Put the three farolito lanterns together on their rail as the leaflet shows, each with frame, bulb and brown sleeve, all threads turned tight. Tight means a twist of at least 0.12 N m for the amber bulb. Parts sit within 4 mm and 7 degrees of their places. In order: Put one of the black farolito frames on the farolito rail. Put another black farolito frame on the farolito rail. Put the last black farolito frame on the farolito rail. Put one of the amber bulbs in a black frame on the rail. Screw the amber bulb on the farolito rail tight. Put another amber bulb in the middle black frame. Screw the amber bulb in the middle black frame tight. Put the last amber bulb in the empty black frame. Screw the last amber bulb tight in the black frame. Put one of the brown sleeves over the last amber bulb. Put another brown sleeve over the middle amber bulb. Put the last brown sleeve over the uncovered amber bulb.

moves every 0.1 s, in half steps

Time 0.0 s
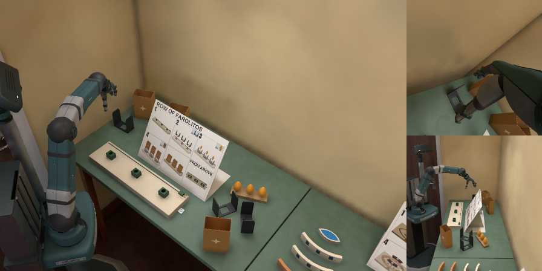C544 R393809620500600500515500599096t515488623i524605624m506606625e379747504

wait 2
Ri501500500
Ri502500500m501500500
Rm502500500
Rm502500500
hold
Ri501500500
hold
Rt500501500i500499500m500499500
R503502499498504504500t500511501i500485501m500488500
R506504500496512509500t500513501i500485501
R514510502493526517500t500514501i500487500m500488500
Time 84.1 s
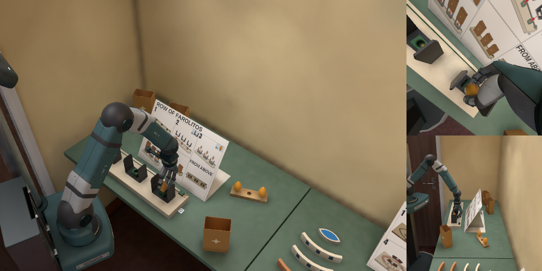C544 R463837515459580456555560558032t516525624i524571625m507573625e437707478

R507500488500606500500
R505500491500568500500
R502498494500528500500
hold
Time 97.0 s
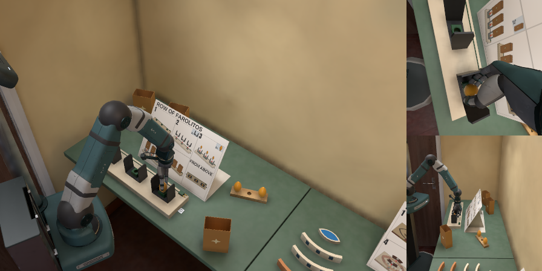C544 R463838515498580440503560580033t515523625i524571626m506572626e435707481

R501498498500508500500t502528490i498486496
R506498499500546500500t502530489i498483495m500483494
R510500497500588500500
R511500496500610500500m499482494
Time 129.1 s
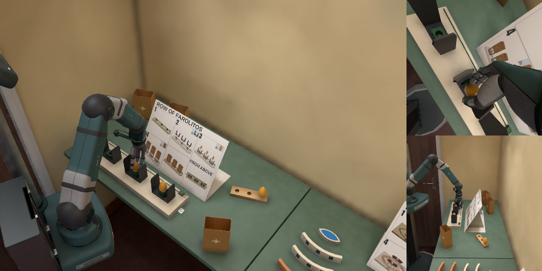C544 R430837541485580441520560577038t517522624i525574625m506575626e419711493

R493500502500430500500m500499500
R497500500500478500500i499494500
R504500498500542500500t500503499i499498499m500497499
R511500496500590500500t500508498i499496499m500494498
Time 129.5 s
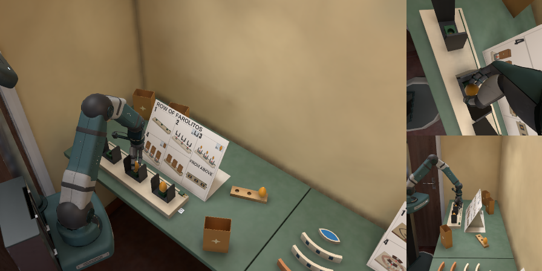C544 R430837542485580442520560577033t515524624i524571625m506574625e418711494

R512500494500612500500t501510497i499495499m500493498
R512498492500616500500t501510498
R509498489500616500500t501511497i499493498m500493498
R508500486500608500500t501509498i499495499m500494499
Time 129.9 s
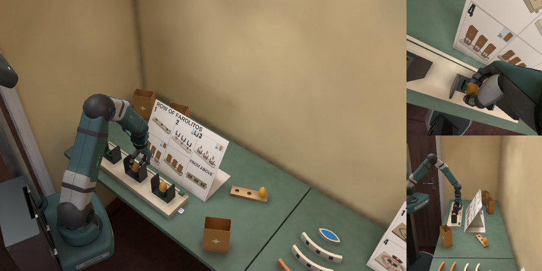C544 R430837542447580472571560538032t516525624i525571625m506573625e421709491

R506498489500570500500t500503500i499498500m500498500
R502498494500522500500t499499500i500501500m500502500
R499500502499460502500t498497500i500503500m500503500
R495500506499410502500
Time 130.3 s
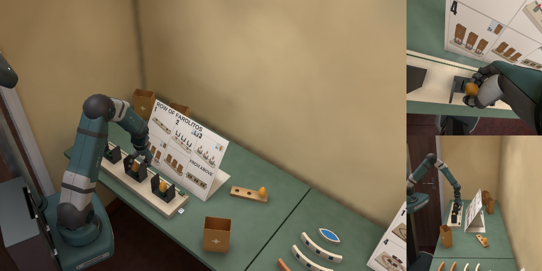C544 R431837541447580472571560537037t516523624i525574626m506575625e421708490

R494500508500386500500
R491500508500384500500m500499500
R488500506500386500500t500498500
R488500503500394500500t500505500i499494500m500495500
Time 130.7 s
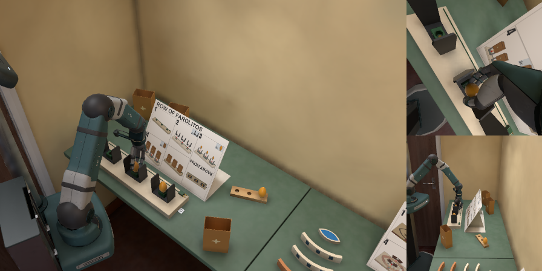C544 R430837541485580442520560577038t515522624i525575626m506575625e419711493

R494500501500430500500t500504500m500495500
R500498500500478500500i499494500m500500499
R504498498500540500500i499498499m500498499
R508500496500590500500t500508498i499495498m500495498
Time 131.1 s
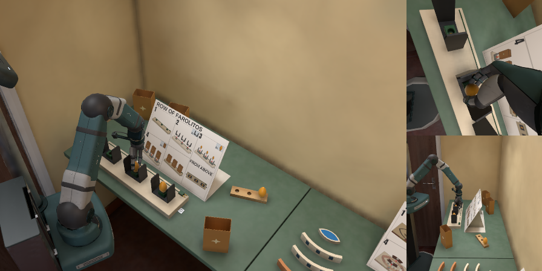C544 R430837542485580442520560577034t515524624i524571626m506574625e418711494

R512500494500612500500t501511497i499494498m500493498
R512500492500616500500
R509498489500616500500t500511497i499493499m500493498
R508498486500608500500t500509498i499494499m500494499
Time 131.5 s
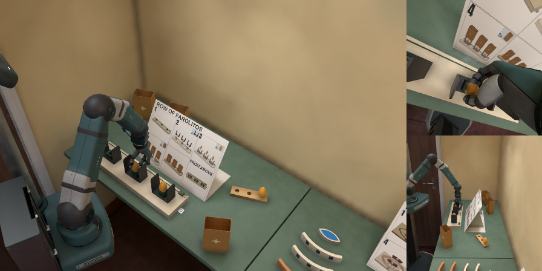C544 R430837542447580472571560537032t516526624i525571625m506573625e421709491

R506498489500570500500t500503500i500498500m500498500
R502498494500522500500t500499500i500501500m500501500
R500498500499458502500t499498500i500502500m500503500
R496500505499408502500
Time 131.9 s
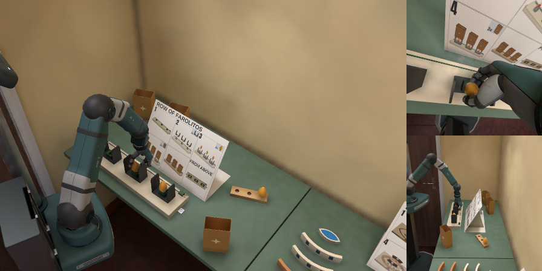C544 R431837541447580472570560538036t517523624i525574626m506575625e421708490

R494500508500386500500t499499500m500501500
R488500508500384500500m500498500
R488500506500386500500i499499500
R489500501500394500500t499504500i499494500m500495500
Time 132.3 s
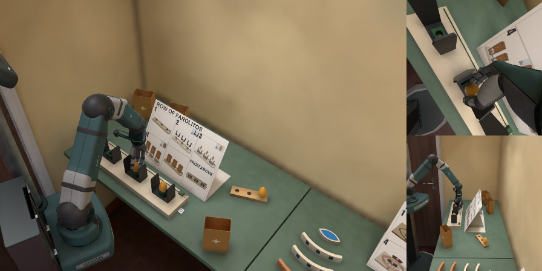C544 R430837541485580442520560577036t516523624i524574625m506575625e419711493

R494500501500430500500m500501500
R497500500500478500500i499500500m500501500
R504500498500540500500t500504499i499498499m500497499
R510500497500590500500t500510498i499495499m500493499
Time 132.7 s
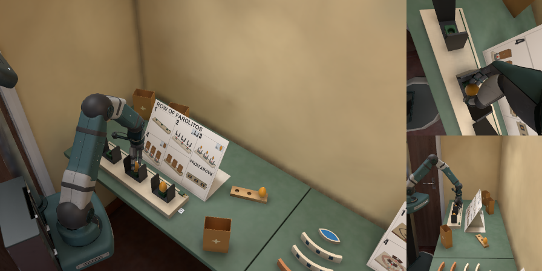C544 R430837541485580442520560577034t515525624i524572625m506575625e418711494

R512500494500612500500i499493499
R512498492500614500500t501510498
R509498489500612500500t501511497i499493498m500493498
R508500486500606500500t501513496i499492498m499492497
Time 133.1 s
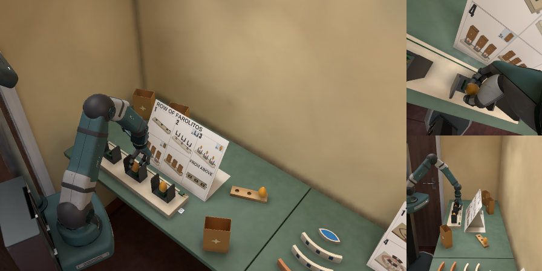C544 R430837542447580471570560539032t516526624i524572625m507574626e421709491

R506498489500568500500
hold
R502498497499504502500i498491498
hold
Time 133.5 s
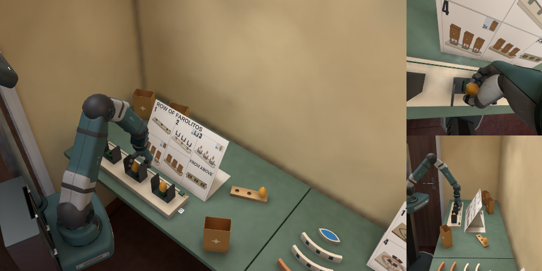C544 R430837541442580483577560523032t517526624i524572625m506573625e421708489

hold
R504498495500500500500t499510498i499494499m500495499
R504498495500494500500t500503500i500498500m500498500
R501498498500456500500t500499500i500501500m500501500
R498498503499412502500t500498500i500503500m500503500
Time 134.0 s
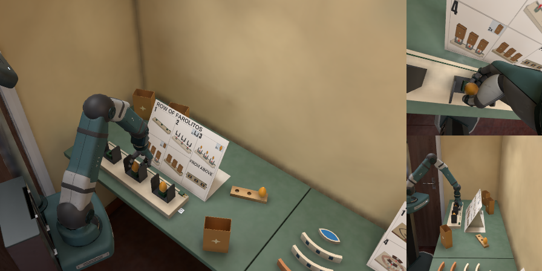C544 R431837541447580472571560538035t518524624i525573626m506573625e421708490

R494498508499388502500
R490500510500384500500m500501500
R488500506500384500500m500498500
R489500501500394500500t497504500i499495500m501496500
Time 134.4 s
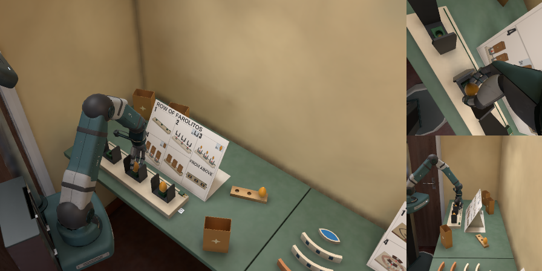C544 R430837541485580441520560577037t518523624i525575625m506575625e419711493

R494500501500430500500m501499500
R497500500500478500500i499494500m501501500
R504500498500542500500t500504499i499498499m500498499
R511500496500590500500t501509498i499496499m500494499
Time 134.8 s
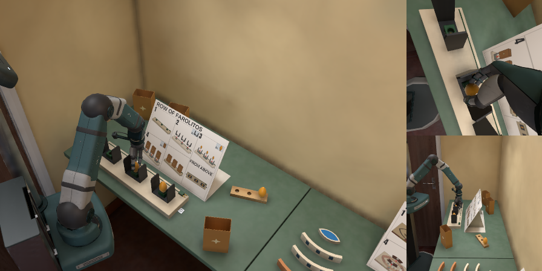C544 R430837541490580440513560579034t515525625i524572626m507575625e418711494

R512500494500612500500t502510498i499496499
R512500492500616500500t501510498i499494499m499493499
R509498489500616500500t501511497i499493499
R507498488500608500500t500509498i499495499m500495499
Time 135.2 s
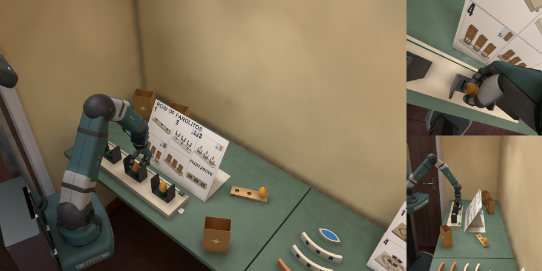C544 R430837541447580472571560537032t517526624i524572625m506573625e421709491

R506498489500570500500t499503500i500498500m500499500
R504500495500522500500t499499500i500501500m501502500
R500500500499458502500t499497500i500503500m500504500
R496500505499408502500
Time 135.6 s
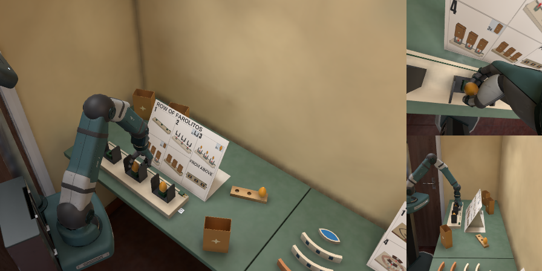C544 R431837541447580472570560537037t517523625i525575626m507576626e421708490

R493500509500386500500m500500499
R490500510500384500500m500498500
R488500506500386500500t500498500i500499500
R490500503500394500500t499505500i499494500m500496500
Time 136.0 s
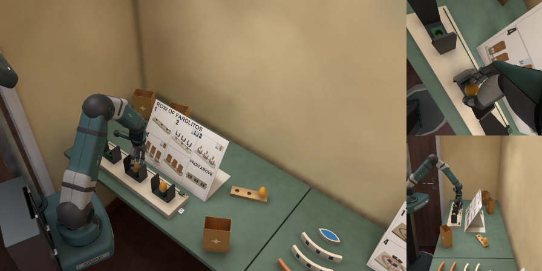C544 R430837541479580443528560575038t516522624i525576626m506575625e419711493

R494498501500430500500t499505500m500499500
R498498499500478500500i499494500
R504500498500540500500t499502499i500498499m500497499
R508500496500590500500t500508498i499495499m500494499
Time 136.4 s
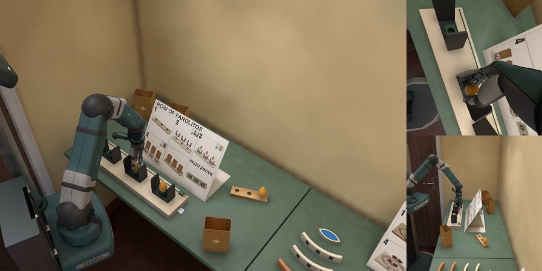C544 R430837541485580442520560577034t515525624i524573626m506574625e418711494

R512500494500614500500t501514496i499492498m500491498
R512498492500616500500t502514496
R509498489500614500500t501515496i499491498m499491497
R508498486500608500500t501511498i499493499m499493499
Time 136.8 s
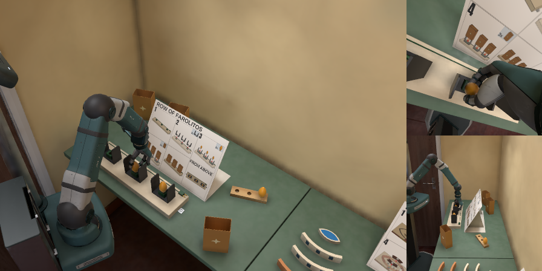C544 R430837541447580472570560538032t517526624i525572625m506573625e421709491

R506498489500570500500t500503500i499498500m500498500
R504498495500522500500t499499500i499501500m501502500
R499498502499460502500t498497500i499503500m501504500
R495500506499410502500
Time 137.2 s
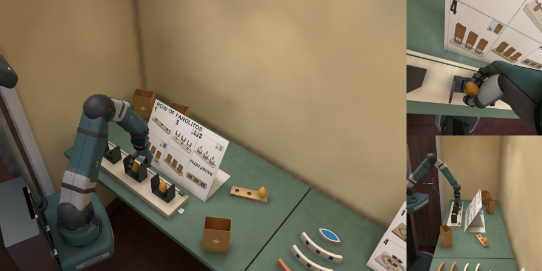C544 R431837541447580472571560537037t516523625i524576626m507576626e421708490

R494500508500386500500
R491500508500384500500m500499500
R488500506500386500500m500498500
R488500503500394500500t500505500i500494500m499494500
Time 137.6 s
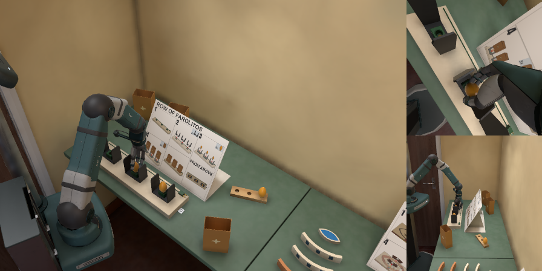C544 R430837541479580443528560575038t516523624i524576626m507576626e419711493

R493500502500430500500m500499500
R498500499500478500500i500494500
R505500497500540500500t500503499i499498499m500497499
R511500496500588500500t500509498i499496499m500493498
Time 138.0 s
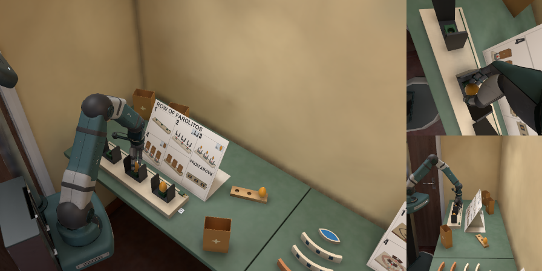C544 R430837541485580442520560577034t516525625i524573626m507575626e418711494

R512498494500612500500t501511497i499494498m499491498
R512498492500616500500t500512497i499493499
R512498489500616500500t500513496i499492498m500491497
R510498487500608500500t500514496
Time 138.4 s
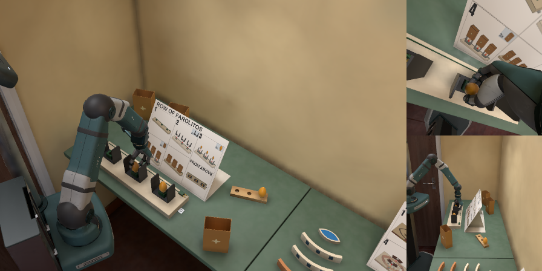C544 R430838541448580471570560539032t517526624i525572625m506573625e421709491

R506498489500570500500i498491498
Rm500492498
hold
hold
R504496495499502502500t499507498i499496499m500496499
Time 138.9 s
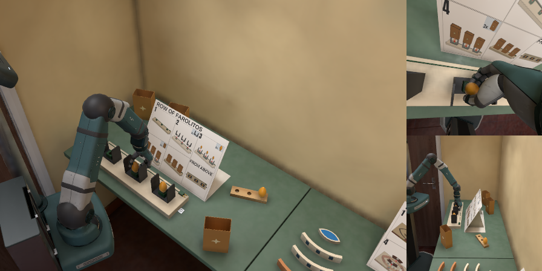C544 R430838541443580482576560524032t517526624i525572625m507573625e421708489

R505496497499496502500t499500500i501500500m500499500
R503496500500458500500t500498500i500502500m500502500
R499498504500414500500t500498500i500503500m500503500
R494500508500390500500
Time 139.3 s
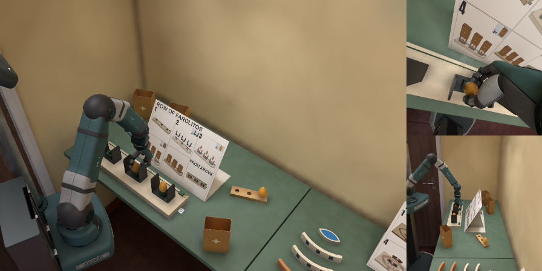C544 R431837541450580466566560545037t517524624i525576626m507575625e421709490

R491500508500386500500t500499500m500499500
R489498507500386500500t500498500i500499500
R490500503500394500500t498504500i499494500m500495500
R492500501500430500500t498504500m500499500
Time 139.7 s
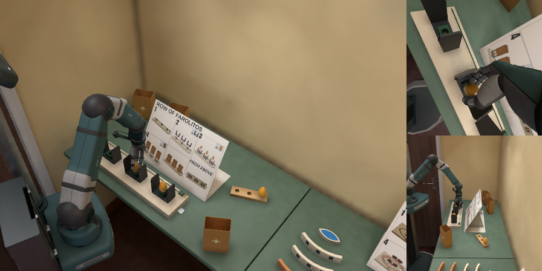C544 R430837541490580441513560579037t517523624i525575626m507575626e419711494

R497500500500480500500i499499500
R504498498500542500500i499498499m500497499
R509500495500590500500t501508498i499495499m500494498
R512500494500612500500t502513496i499492498m499491497
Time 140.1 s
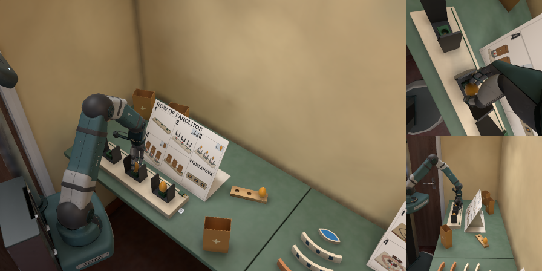C544 R430837541479580444528560575034t515525624i524573625m507574625e419711493

R512498492500616500500t502514496i499491498m499491497
R509498489500614500500m499491498
R510498487500608500500t500510498i499493499m500493499
R506498489500570500500t500503500i499498500m500498500
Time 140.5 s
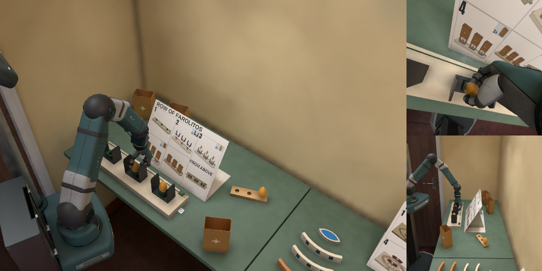C544 R431837541445580477574560531032t517526624i525573625m506573625e421708490

R504498495500522500500t499499500i500501500m500502500
R500498500499458502500t499498500i500502500m500503500
R498498506499410502500
R493500509500386500500m500500499
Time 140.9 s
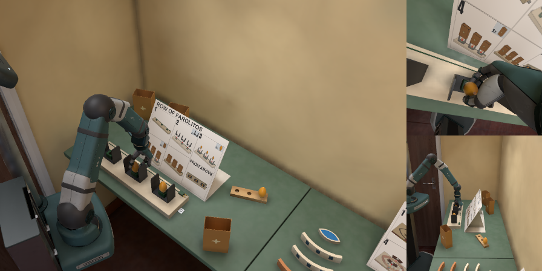C544 R431837541447580472571560537037t517524624i525575625m506575625e421709490

R488500508500384500500m500499500
R488500506500384500500i499500500
R490500503500394500500t499504500i499499500m500501501
R492500501500430500500i499497500m500499500
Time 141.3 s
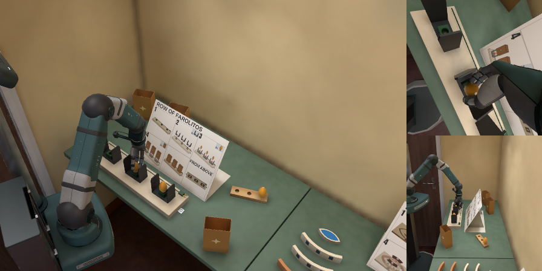C544 R430837541485580442520560577037t516523624i524576625m506575625e419711494

R497498500500478500500t499508498i499495499m500496499
R504498498500540500500t500511497i499493499m500493498
R511500496500590500500t501511497
R512500494500614500500t501511497i499493499m500492498
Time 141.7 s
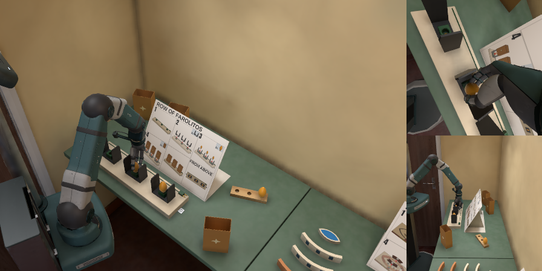C544 R430837541479580444528560575032t516527624i524574625m506575625e419711493

R512498492500616500500t501512497
R512498489500616500500t501513497i499492499m500492498
R510498488500610500500t502510498i499494499m500494499
R506498492500572500500t502503500i499498500m500499500
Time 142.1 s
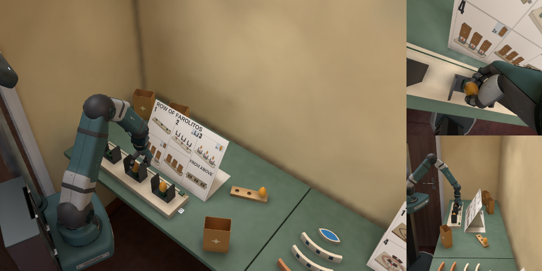C544 R431837541445580477574560531031t512527624i525574625m506573625e421708489

R501500498500522500500t503499500i499501500m500503501
R498500506499458502500t503498500i500502500m500505501
R494500511497410500500m500504500
R493500509500388500500m500500499
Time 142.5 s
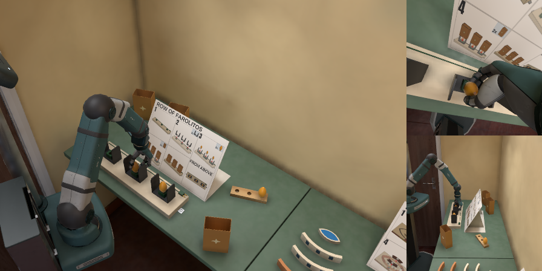C544 R431837541450580466566560544037t515524624i525576626m506576626e421709491

R489500507500384500500m500498500
R489500504500386500500m500498500
R490500503500394500500t500503500i499494500m500501500
R493500502500430500500
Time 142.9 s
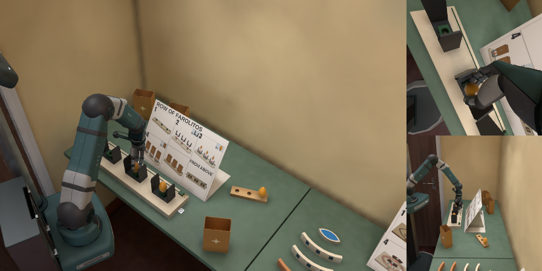C544 R430837541490580441513560579036t515525624i525575626m506576625e419711494

R498498499500478500500t500499500i499498500
R505498497500540500500t500503499i499498499m500497499
R511500496500590500500t501507498i499496499m500495499
R512500494500612500500t501506499
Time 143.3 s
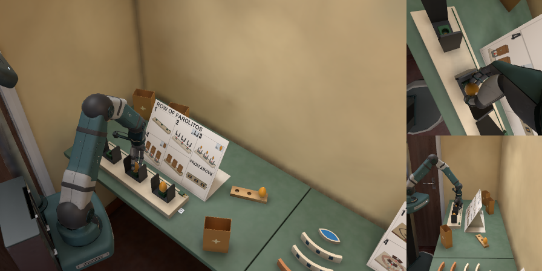C544 R430837541479580444528560575034t515526624i524574625m506576625e419711493

R512498492500614500500t501507499
R509498489500612500500t502508498i499494499m500496499
R506500489500606500500t503509498i499493499
R502500494500568500500t504511498i499492499m500496500
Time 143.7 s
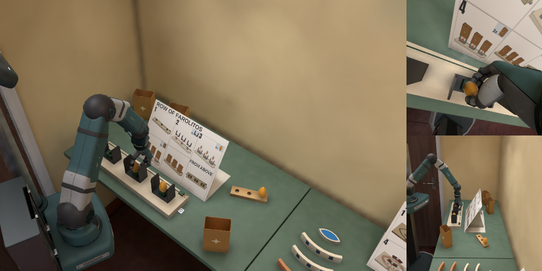C544 R431837540445580476573560532032t512527623i525575625m506573624e421708489

Rt506512497i498491498
R500500503500504500500t507512497i498490498
Rt508512497m500497499
Rt507509498i499493499m500498499
